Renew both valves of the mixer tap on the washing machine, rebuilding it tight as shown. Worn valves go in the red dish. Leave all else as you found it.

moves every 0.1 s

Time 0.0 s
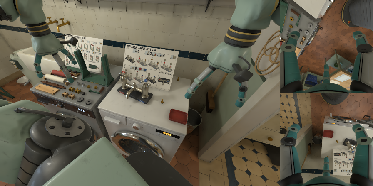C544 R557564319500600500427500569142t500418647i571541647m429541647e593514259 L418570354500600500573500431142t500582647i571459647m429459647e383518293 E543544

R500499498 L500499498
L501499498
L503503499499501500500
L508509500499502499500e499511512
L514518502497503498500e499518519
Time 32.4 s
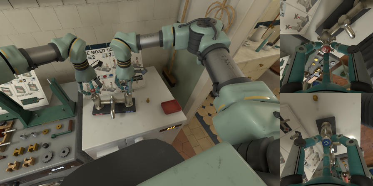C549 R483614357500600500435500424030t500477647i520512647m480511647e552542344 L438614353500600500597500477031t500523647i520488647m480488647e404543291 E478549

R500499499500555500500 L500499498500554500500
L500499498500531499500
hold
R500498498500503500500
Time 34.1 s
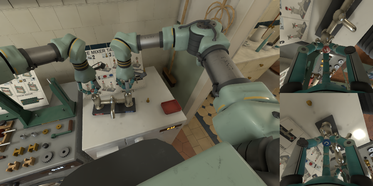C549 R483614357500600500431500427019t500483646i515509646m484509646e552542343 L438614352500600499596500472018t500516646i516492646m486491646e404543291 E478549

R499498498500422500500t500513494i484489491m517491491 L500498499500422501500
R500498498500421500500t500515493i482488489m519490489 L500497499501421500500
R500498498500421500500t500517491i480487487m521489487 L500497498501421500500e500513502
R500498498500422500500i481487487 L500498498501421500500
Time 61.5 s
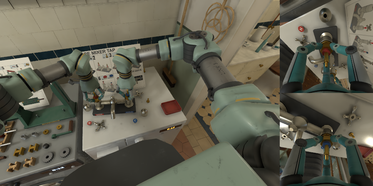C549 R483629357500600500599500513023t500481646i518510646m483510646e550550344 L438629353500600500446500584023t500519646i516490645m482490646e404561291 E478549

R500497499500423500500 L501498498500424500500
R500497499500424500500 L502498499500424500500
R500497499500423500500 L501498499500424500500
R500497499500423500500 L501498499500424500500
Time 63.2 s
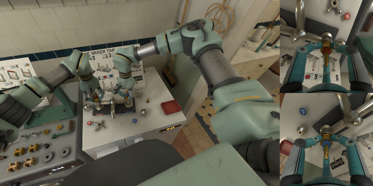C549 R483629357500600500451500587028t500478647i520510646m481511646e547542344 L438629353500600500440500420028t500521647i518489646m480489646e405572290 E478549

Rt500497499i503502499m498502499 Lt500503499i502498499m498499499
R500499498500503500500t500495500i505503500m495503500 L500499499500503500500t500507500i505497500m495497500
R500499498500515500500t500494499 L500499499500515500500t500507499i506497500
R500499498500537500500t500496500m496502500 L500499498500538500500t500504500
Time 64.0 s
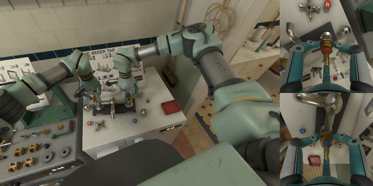C549 R483629357500600500533500594042t500471646i525515646m476514646e548545344 L439629353499600500400499492042t500529646i525485646m475486646e404567291 E478549

R500499499500578500500 L500499499500578500500
R501499499500578500500 L499499498500578500500
R500498499500578500500 L500499498500578500500
R500498498500578500500 L500498498500578500500
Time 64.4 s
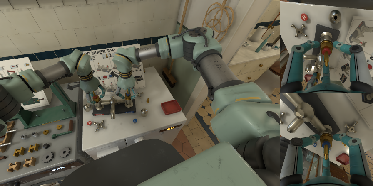C549 R483629357500600500593500536042t500471646i525515646m476514646e549548344 L438629353500600500429500571042t500529646i525485646m475485646e404562291 E478549

R500498498500578500500 L500498498500578500500
R500499498500578500500 L500498498500578500500e504492504
R500499498500578500500 L500499498500578500500
R500499499500578500500 L500499499500578500500
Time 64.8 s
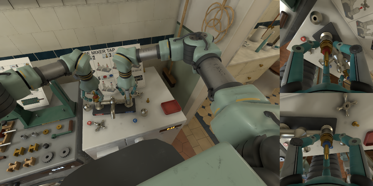C549 R483629357500600500592500462042t500471646i525515646m476514646e551552344 L438629353500600500497500600042t500529646i525485646m475485646e404558292 E478549

R500499499500578500500 L500499499500578500500
R500498499500578500500 L500498499500578500500
R500499499500578499500 L500498498500578500500
R500499499500578499500 L500498498500578500500
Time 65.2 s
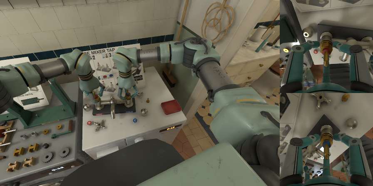C549 R483628357500600500520500402042t500471646i525515646m476514646e552556344 L438629353500600500581500558042t500529646i525485646m475485646e405554292 E478549

R500499498500578500500e500522498 L500498498500578500500
R500499498500578500500 L500499498500578500500
R501499498500578500500 L500499498500578500500
R500499499500578500500 L500499499500578500500
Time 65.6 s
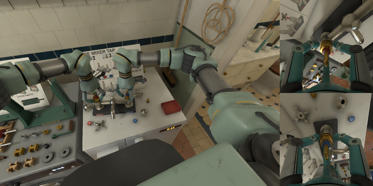C549 R483629357500600500439500421042t500471646i525515646m476514646e552563343 L438629353500600500597500476042t500529646i525485646m475485646e405552292 E478549

R500499499500578500500 L500499499500578500500e505499503
R499498498500578500500 L500498499500578500500
R500498498500565500500 L500498498500565500500
R500499498500542500500 L500498498500542500500
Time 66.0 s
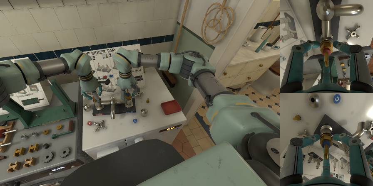C549 R483629357500600500400500490042t500471646i525515646m476514646e552569342 L439629353500600500550500413042t500529646i525485646m475485646e406550293 E478549

hold
hold
hold
hold
Rt500503500i497499500m502498500 Lt500496500i498502500m503502500
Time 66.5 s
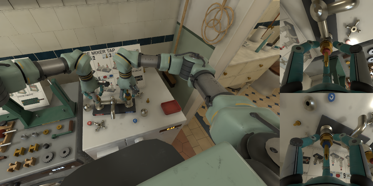C549 R483629357500600500400500500042t500471646i525515646m476514646e552570342 L439629353500600500541500409042t500529646i525485646m475486646e406550293 E478549

R500498499500499500500t500504500i497498500m503498500 L500499498500499500500i497502500m504502500
R500498499500498500500i497498500 L500499498500498500500t500496500
Rt500504500i497498500m503498500 Lt500496500i497502500m504502500
R500499498500498500500t500504500i497498500m503498500 L500499498500498500500t500496500i497502500m504502500
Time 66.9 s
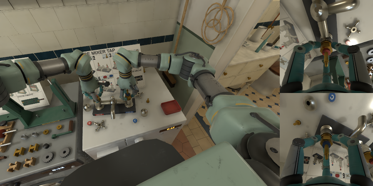C549 R483629357500600500400500499033t500476646i522512646m479512646e552570342 L439629353500600500542500409032t500523646i522488646m479488646e406550293 E478549

R500499498501494500500t500504500i497498500m503498500 L499498499500494500500t500496500m504502500
R500498498501474500500t500504500i497498500m503498500 L499498499500474500500t500496500i497502500m501501500
R500498499501451500500t500499500i497498500m504498500 L500498499500452500500t500501500i497502501m499500500
R499498499500433499500i496498500m500501500 L500499498500433500500i497502501
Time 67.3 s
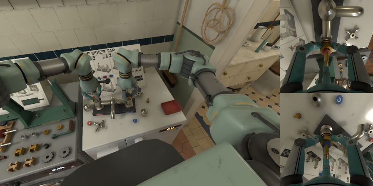C549 R483629357500600500405500468029t500477647i519511647m480510647e553569343 L439629353500600500568500426030t500523647i520490647m480488647e406550293 E478549

R499499499500425499500t500504498i496497498m505498498 L500499498500425500500t500495498i497501498m505503498
R500499499500423499500t500511496i490493494m512495494 L499499498500423500500t500488496i490504495m513508495
R500498499500422500500t500513495i488491493m514493493 L499499498500423500500t500486494i486506492m516511492
R500498499500421500500t500513495i487490493m515492493 L499499498500423500500t500486494i484507492m517512491e499513499
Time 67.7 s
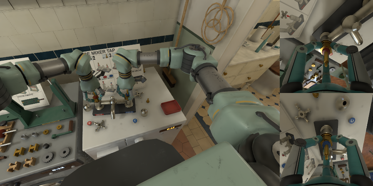C549 R483629357500600500462500408026t500479646i518512646m482510646e552562343 L439629353500600499600500502027t500521646i519490646m482488646e405552293 E478549

R500498498500421500500t500513495i486489492m516491492 L500498499501422501500t500485493i482508491m518512490
R500498498500421500500t500514494i484488491m517490491 L500498498500422501500t500484493i482508490m519513489
R500498498500422500500t500515493i483487490m518489490 L500498498500422501500
R500498499500422500500 L500498498500422500500
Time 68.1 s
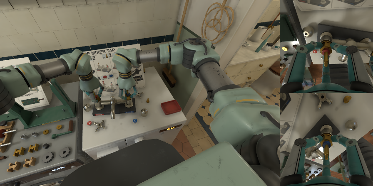C549 R483629357500600500546500411026t500479646i518511646m482510646e551557344 L439629353500600500564500577026t500520646i518490646m481489646e405555292 E478549

R500498499500421500500 L500498498501422500500
R500498499500421500500 L500498498501422500500
R500498499500421500500 L500498497500422500500
R500498499500422500500 L500498498500422500500
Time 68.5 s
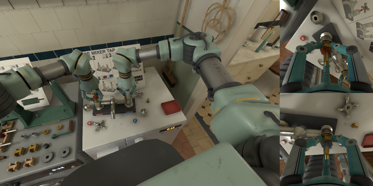C549 R483629357500600500595500468026t500480646i518511646m482510646e550552344 L438629353500600500494500600026t500520646i518490646m481489646e404558292 E478549

R500498499500422500500 L500498498500422500500e502515499
R500498499500422500500 L500498498500422500500
R500498499500421500500 L501498498500422500500
R500498499500421500500 L501498498500423500500
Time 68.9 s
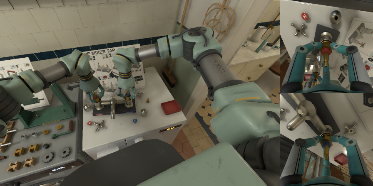C549 R483629357500600500580500561026t500480646i518511646m482510646e549548344 L438629353500600500414500551026t500520646i518490646m481489646e404563291 E478549

R500498499500421500500 L501498498500423500500
R500498499500421500500 L501498498500423500500
R500498499500421500500 L501498498500422500500
R500498499500421500500 L501498499500422500500
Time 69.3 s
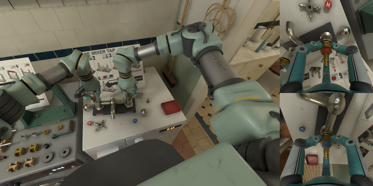C549 R483629357500600500505500600026t500479646i518511646m482510646e548544344 L438629353500600500405500468026t500520646i518490646m481489646e404567290 E478549

R500498499500426500500 L501498499500426500500
R499498499500446500500 L501498499500446500500
R499498499500469500500 L500498499500469500500
Ri484487491m517489491
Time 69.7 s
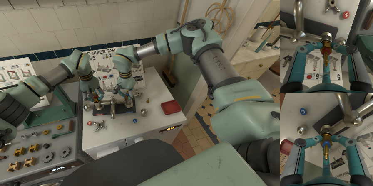C549 R483629357500600500451500587026t500479646i518511646m482510646e547542344 L438629353499600500437499423026t500520646i518490646m481489646e405570290 E478549

hold
hold
hold
R500498498500501500500t500508497i492493496m509495496 L500498499500501499500t500492497i491504496m510506496
Rt500501500i499500500m501500500 L500498499500502499500t500501500i499500500m501500500
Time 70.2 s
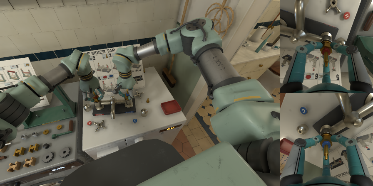C549 R483629357500600500448500586026t500479646i518510646m482510646e546542344 L438629353500600500439499421027t500521647i519490646m481489647e405570290 E478549

R500498498500502500500t500499500i501501500m499501500 Lt500501500i501499500m499499500
R500499498500502500500t500498500i502501500m498501500 L500499499501502500500t500502500i502499500m498499500
R500499498500503500500t500497499i503501499m497501499 L500499498501502500500t500503500i503498500m497498500
R500499498500506500500t500495500i505502500m495503500 L500499498500506500500t500506500i505497500m495497500
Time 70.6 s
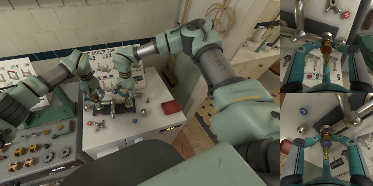C549 R483629357500600500450500587032t500476646i520512646m479511646e547542344 L438629353500600500437500422032t500524647i521489646m479488647e405570290 E478549

R500499499500525500500 L500499498500525500500m496498500e503500502
R500499499501547500500t500497500 L500499498500547500500
R501499499501565500500i502501500 L500499498500565500500
R501498498500572500500t500499500 L500498498500573500500
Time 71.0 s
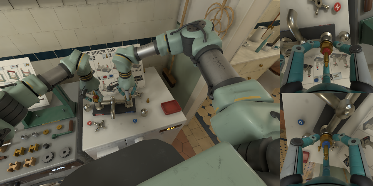C549 R483629357500600500498500600041t500472646i525514646m475514647e547543344 L439629352500600500407500462042t500529647i525486646m475486647e404569290 E478549

R500498498500574500500 L500498499500575500500
R500498498500575500500 L500498499500575500500
R500499499500576500500 L500498499500575500500
R501499499500576500500 L500498498500576500500
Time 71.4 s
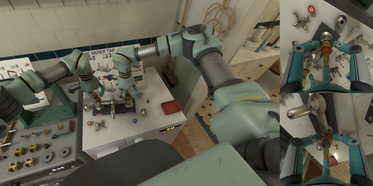C549 R483629357500600500565500576041t500471646i525514646m475514647e548546344 L438629353500600500406500534042t500529647i525486646m475486647e404564291 E478549

R501499499501576500500 L500498498500576500500
R501499498500575500500e502517501 L500499498500576500500
R500498498501575500500 L500498499500576500500
R500498498500575500500 L500499499500576500500
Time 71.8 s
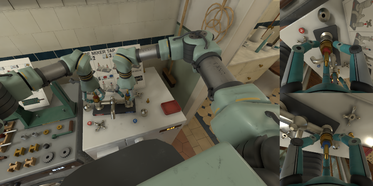C549 R483629357500600500600500503041t500471646i525514646m475514647e550550344 L438629353500600500462500593042t500529647i525486646m475486647e404559292 E478549

R500499499500576500500 L500498499500576499500e503495502
R500499499500576500500 L500499498500575499500
R500499499500576500500 L500499498500575499500
R500498499500575500500 L500498498500575500500
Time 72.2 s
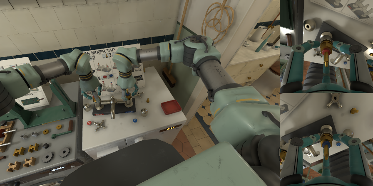C549 R483628357500600500561500421041t500471646i525514646m475514647e551554344 L438628353500600500553500585042t500529647i525486646m475486647e404556292 E478549

R500498498500575500500 L500498498500576500500
R500499498500575500500 L500499498500576500500
R500499498500575499500 L500498498501576500500
R500499499500575499500 L500498499500576500500
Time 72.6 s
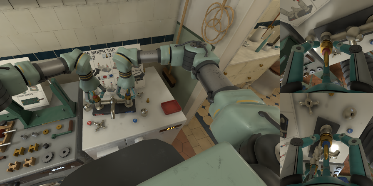C549 R483628357500600500482500402041t500471646i525514646m475514647e552559344 L438628353500600500599500517042t500529647i525486646m475486647e405553292 E478549

R499499499500576500500 L500499498500576500500
R499499498500576500500 L500499499500576500500
R500499498500576500500 L500499498500576500500
R500499498500575500500 L500499498500575500500
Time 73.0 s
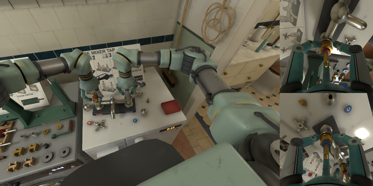C549 R483628357500600500415500448041t500471646i525514646m475514647e552565343 L438629353500600500578500438042t500529647i525486646m475486647e406550293 E478549

R500499499500575500500 L500498498500575500500
R500498499500571500500 L500498498500572500500
R500499499500552500500 L500498499500553500500
hold
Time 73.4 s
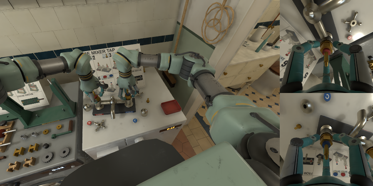C549 R483628357500600500401500517041t500471646i525514646m475514647e552570342 L439628353500600500517500401042t500529647i525486646m475486647e406548293 E478549

R500499498500511500500
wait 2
R500498499
hold
Rt500504500i497499500m504498500 L500499498t500495500i497501501m504502500
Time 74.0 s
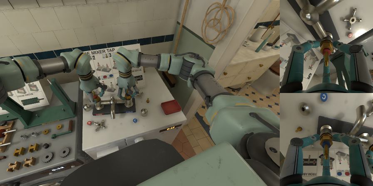C549 R483628357500600500402500522041t500471646i525514646m475514647e552571342 L438628353500600500512500401042t500529647i525486646m475486647e406548293 E478549

Ri496498500 Lt500494500i496501501m505503500
R500499498500499500500t500505500m504498500 L500499498500499500500t500494500i496502500
R500499498500498500500t500504500i496498500m504498500 L500499498500498500500t500494500i495503500m505503500
R500499498500497500500t500504500i496498500m504498500 Lt500494500i495503500m505503500
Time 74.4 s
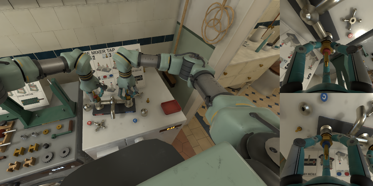C549 R483628357500600500402500521032t500477646i521512646m479512647e552571342 L438628353500600500513500401030t500522647i521488647m480489647e406548293 E478549

Rt500504500m504498500 L500498498500498500500t500499500i495503500m505503500
R500498499501494500500t500499500i496498500m501500500 L500499499500494500500t500500499i495503499m500500499
R500498499501475500500t500499500 L500499499500475500500t500492497i493504496m508505496
R500498499501453500500t500504499i497498499m506497498 L500499498500453500500t500486494i486507493m515509492
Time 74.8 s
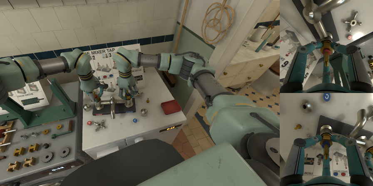C549 R483628357500600500401500513029t500477647i518511647m480511647e552570342 L438628353500600500521500402027t500522647i518490647m481489647e407548293 E478549

R500498499500436499500t500511496i490494495m513493494 L500498498500435500500t500486494i486507493
R500499499500428499500t500513495i487491493m515492492 L500498498501427500500e498512500
R500498499500426500500 L500498498501425500500m514510493
R500498499500425500500m514492493 L499498498501424500500t500487494i485507492m515511492
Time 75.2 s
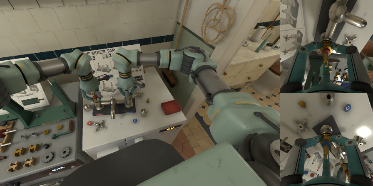C549 R483629357500600500424500435026t500479646i518511646m482510646e552565343 L439629353500600500587500451025t500520647i518490647m482489647e406551293 E478549

R500498498500424500500i487491493m514492493 L499498498500424500500
R500498498500424500500t500513494i485490491m516491492 L500498498500424500500t500485494i483508491m516512491
R500498499500424500500t500511495i487491493m514492493 L500498498500424500500t500484493i481509490m518513490
R500498499500425500500t500513495i485490492m516491492 L500498498500424500500t500483492i480510489m518514489
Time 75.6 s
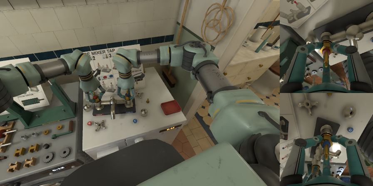C549 R483629357500600500498500400025t500479646i517511646m482510646e552559344 L438629353500600500595500532025t500520647i518490646m483489647e405553292 E478549

R500498499500425500500t500514493i483489490m518490490 L500498498500424500500
R500498499500425500500t500510496i488491494m514492494 L500498498500424500500
R500498499500424500500 L500498498500424500500
R500498499500424500500t500512495i486490492m516491492 L500498498500424500500
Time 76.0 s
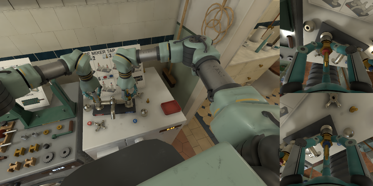C549 R483629357500600500573500431025t500480646i517512646m482511647e551554344 L438629353500600500539500592025t500520647i518490646m482489647e404556292 E478549

R500498499500424500500t500513494i484489491m518490490 L500498498500424500500
R500498499500425500500t500515493i482487489m520489489 L500498498500424500500
R500498499500425500500 L500498498500424501500
R500498499500425500500 L501498498500424501500e503515500
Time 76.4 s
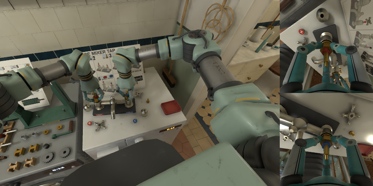C549 R483629357500600500600500508025t500480646i517511646m482510646e550550344 L438629353500600500457500590025t500520647i517490646m482489647e404559291 E478549

R500498499500424500500i483488490 L501498498500424500500
R500498499500424501500 L501498498500424500500
R500498499500424501500 L500498498500424500500
R500498499500425500500 L501498498500424500500
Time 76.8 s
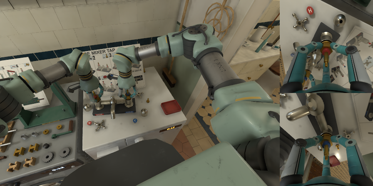C549 R483629357500600500561500579025t500480646i517511646m482510646e549546344 L438629353500600500404500528025t500520647i518490646m482489647e404563291 E478549

R500498499500425500500 L501498498500424500500
R500498499500425500500 L501498499500424500500
R500498499500424500500 L500498499500424500500
R500498499500428500500 L500498499500428500500
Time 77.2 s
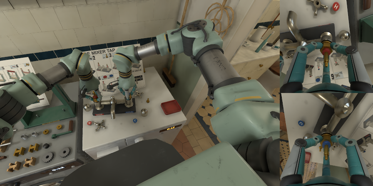C549 R483629357500600500482500598025t500480646i517511646m483510646e548543344 L439629353500600500415500447025t500520647i518490646m482489647e404567291 E478549

R500498499500447500500t500513495i485490492m517492492 L500498499500448500500
Rt500514493i484489490m519491490 L500498499500471500500t500488495i486506493m513512493
Rt500513494i485490492m517492491 L500498499500489500500
Rt500511495i488492493m514493493
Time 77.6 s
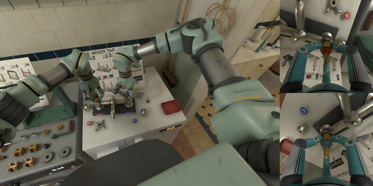C549 R483628357500600500449500586025t500479646i518511646m483511646e547541344 L439628353500600500439500421025t500520647i517490646m482490647e405569290 E478549

Ri488492494
hold
Rt500506498i493496497m507497497 Lt500494498i493503497m507506497
Rt500501500i499500500m501500500 L500498499500501500500t500499500i500501500m501500500
R499498498500501500500t500499500i501501500m499501500 Lt500501500i501499500m499499500
R500498498500502500500t500497500i502501500m498501500 L500499498500502500500t500502500i502499500m498499500
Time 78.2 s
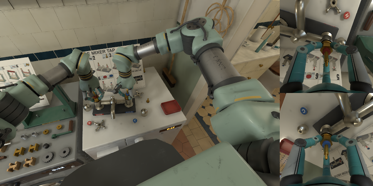C549 R483628357500600500449500586029t500477647i519512647m481512647e547541344 L438628353500600500438500421029t500522648i519489647m480489647e405569291 E478549

Rt500496499i503502499m497502499 L500499498500502500500t500503499i503498499m497498499
R500499499500502500500t500494500i505503500m494503500 L500499498501503500500t500508499i506496499m494496499
R500499499500515500500i505502500 L500498498501515500500t500507499i505497500m495497500
R500499498500537500500 L500498498500536500500t500504500
